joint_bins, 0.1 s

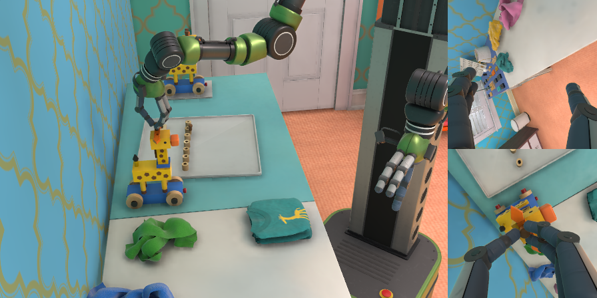R joints 21 26 79 -30 -81 -129, 603 -472 268, -1 3 -100, -29 96 4, 5, tips 0 -11 145, 12 11 146, -12 11 146. L joints 0 6 112 0 -109 0, 600 221 317, 75 0 -66, -66 0 -75, 126, tips 0 75 145, 12 -74 147, -12 -74 147. Torso joints 762. Base. Camera 1478 479 1029, -65 -52 -56, -61 79 -4

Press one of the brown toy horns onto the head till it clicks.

128 128 129 128 127 127 9 128 125 129 128 130 129 128 130 129 128 128 128 128 128 128 255 128 128 128 128 128 128 128 128 128 128 128 128 128
